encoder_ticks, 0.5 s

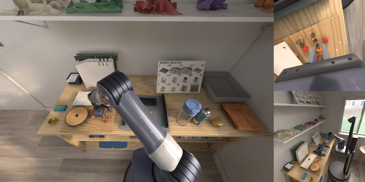R joints -49 60 70 1 51 -36, 409 405 62, -3 -1 -100, -100 9 3, 20. Torso joints 583. Base. Head 0 49. Camera 19 155 785, 66 0 -75, 0 -100 0
1492,2731,2846,2060,2629,1634,20,583,0,0,2048,2049,2602

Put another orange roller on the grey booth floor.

1551,2648,3022,2076,2552,1663,10,583,0,0,2048,2049,2602
